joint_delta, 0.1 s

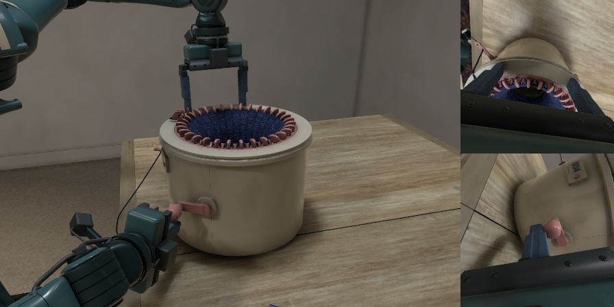R joints 43 -12 -81 72 -86 31 -137, 275 339 78, -25 93 -28, 9 31 95, 0. L joints 61 125 -68 105 109 -81 -57, 199 593 213, 6 -5 -100, 62 79 0, 110. Torso joints 336. Camera 643 -69 448, -48 78 -40, 85 52 -2

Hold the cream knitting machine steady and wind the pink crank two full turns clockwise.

R508504513534508502511501 L501495483498497513497501
